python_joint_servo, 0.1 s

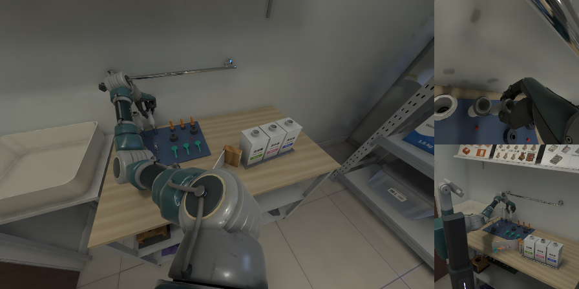R joints 62 24 49 65 -55 -85 26, 479 -683 148, -1 1 -100, -7 -100 -1, 19, tips 15 28 124, 25 61 126, 6 64 125, -10 43 56, -22 42 51. Torso joints 602. Base. Head -84 45. Camera 62 -86 566, 7 -70 -71, -99 -10 0
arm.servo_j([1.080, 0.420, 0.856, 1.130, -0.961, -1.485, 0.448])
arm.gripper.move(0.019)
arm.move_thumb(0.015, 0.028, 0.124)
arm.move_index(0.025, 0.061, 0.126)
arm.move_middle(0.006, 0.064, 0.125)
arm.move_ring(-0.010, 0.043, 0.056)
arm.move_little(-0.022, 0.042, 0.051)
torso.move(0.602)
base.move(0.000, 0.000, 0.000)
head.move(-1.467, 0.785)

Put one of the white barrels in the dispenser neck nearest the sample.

arm.servo_j([1.188, 0.347, 1.016, 1.127, -1.146, -1.373, 0.378])
arm.gripper.move(0.005)
arm.move_thumb(0.017, 0.042, 0.120)
arm.move_index(0.022, 0.051, 0.123)
arm.move_middle(0.006, 0.058, 0.123)
arm.move_little(-0.021, 0.042, 0.051)
torso.move(0.601)
